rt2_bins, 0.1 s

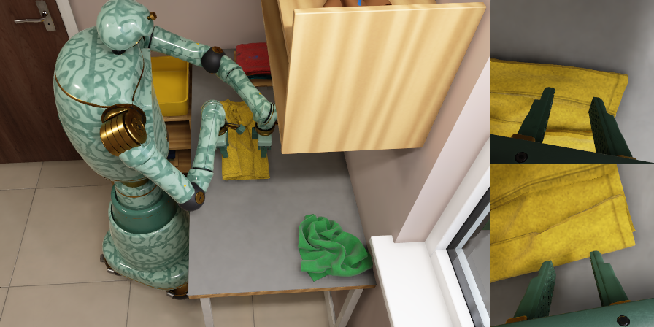R 355 -37 885, 17 5 -98, -17 -98 -8, 39. L 494 -58 887, 2 9 -100, -17 -98 -9, 40. Base. Camera 271 -1146 2193, 9 62 -78, 99 -14 0

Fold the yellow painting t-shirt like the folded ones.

0 128 128 128 128 128 128 163 128 128 128 128 128 128 163 126 112 131
